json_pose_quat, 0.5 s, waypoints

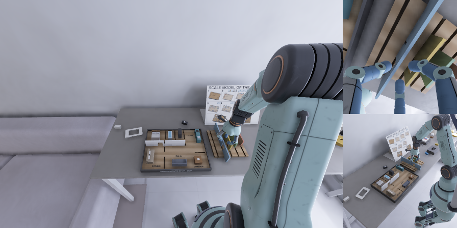R 309 -273 91, 0 0 -100, -34 -94 0, 34, tips 0 -25 146, 22 13 146, -22 13 146. Base. Camera 50 181 692, 67 -26 -69, -36 -93 0
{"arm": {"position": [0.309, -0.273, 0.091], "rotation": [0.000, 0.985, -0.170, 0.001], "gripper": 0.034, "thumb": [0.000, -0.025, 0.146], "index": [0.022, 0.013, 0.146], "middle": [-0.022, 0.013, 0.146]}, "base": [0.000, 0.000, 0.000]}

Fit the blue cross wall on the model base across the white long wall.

{"arm": {"position": [0.310, -0.271, 0.067], "rotation": [0.005, 0.985, -0.170, 0.000], "gripper": 0.016, "thumb": [0.000, -0.015, 0.146], "index": [0.014, 0.008, 0.146], "middle": [-0.014, 0.007, 0.147]}}
